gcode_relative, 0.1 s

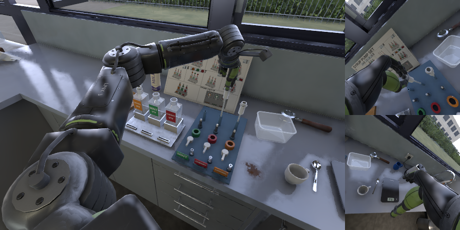R 585 -108 372, 0 0 -100, 100 0 0, 96, tips 15 -12 123, 21 106 124, 4 106 125, -13 107 122, -28 104 102. L 630 348 228, 0 1 -100, -94 -35 -1, 12, tips 15 -32 124, 24 -59 125, 6 -59 125, -10 -40 60, -21 -40 54. Base. Head 48 41. Camera 81 64 577, 50 56 -66, 74 -67 0

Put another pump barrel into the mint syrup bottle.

T2 G91 G1 X0.1 Y0.0 Z5.1 A0.0 B0.0 C0.0 S0.2
